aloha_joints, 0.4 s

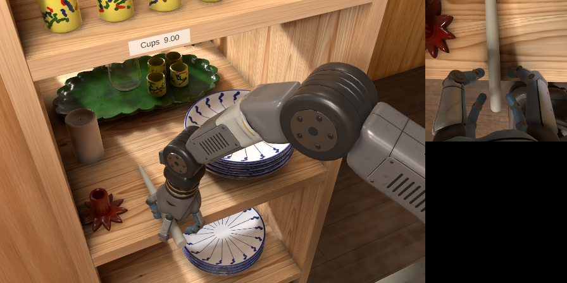R joints 59 63 75 0 30 168, 286 -442 24, 11 -18 -98, -67 71 -21, 56, tips 0 -35 123, 34 0 123, 0 35 123, -34 0 123. Torso joints 7. Camera 446 80 745, -31 -66 -68, -91 42 0
[1.029, 1.097, 1.307, -0.001, 0.524, 2.930, 0.44, 0.000, -0.035, 0.123, 0.034, 0.000, 0.123, 0.000, 0.035, 0.123, -0.034, 0.000, 0.123, 0.007]

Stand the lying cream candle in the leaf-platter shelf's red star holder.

[1.047, 1.344, 0.771, -0.003, 0.997, 2.896, 0.45, 0.000, -0.035, 0.123, 0.035, 0.000, 0.123, 0.000, 0.035, 0.123, -0.035, 0.000, 0.123, 0.007]
